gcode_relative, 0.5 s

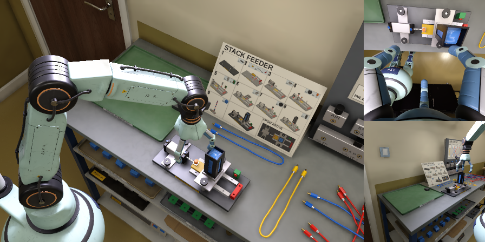R 354 -275 1129, 0 1 -100, -47 -88 -1, 110, tips 0 -63 147, 54 32 147, -54 31 147. Base. Camera -181 -621 2104, 49 35 -80, 57 -82 -1

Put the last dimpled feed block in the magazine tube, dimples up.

G91 G1 X-8.7 Y-134.0 Z-1.8 A0.3 B-0.3 C-30.5 S109.8
